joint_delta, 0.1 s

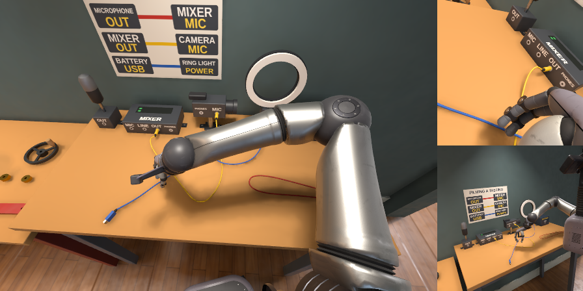R joints 111 29 71 120 70 55 -86, 426 86 81, -16 26 -95, 97 21 -11, 21, tips 12 22 105, 20 56 105, 5 56 105, -9 34 56. Torso joints 715. Base. Head -13 49. Camera 127 -18 545, 64 -14 -76, -22 -98 0

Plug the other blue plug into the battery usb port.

R477419509461457423413501t500500500i500500500m500500500r500500500 B500500500
